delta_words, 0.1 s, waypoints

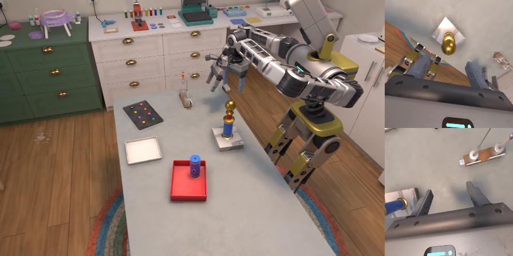R 99 803 1333, -42 90 -10, -23 0 97, 76. L 179 659 1096, 0 100 0, -66 0 75, 79. Base. Camera 1787, 0 64 77, 100 0 0

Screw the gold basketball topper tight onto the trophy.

done
